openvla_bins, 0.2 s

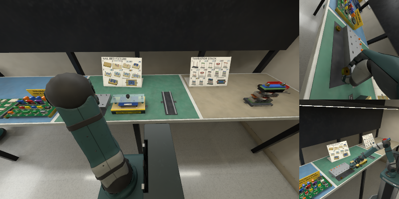R -405 80 796, 16 56 81, -79 -42 45, 12, tips 15 27 124, 16 66 125, 6 44 69. Base. Head -92 43. Camera 648, 0 -73 -68

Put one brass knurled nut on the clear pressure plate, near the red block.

139 101 106 128 132 131 0 127 124 129 127 133 130 128 128 126 128 128 128 128 128
